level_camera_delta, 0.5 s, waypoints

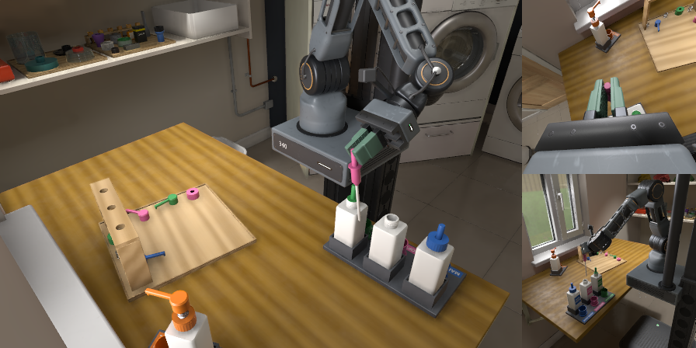R 159 346 584, -74 51 -43, -45 9 89, 9. Base. Camera 647, -3 55 84, 100 5 0

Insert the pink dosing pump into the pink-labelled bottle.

R583473487503497516497 B500500500
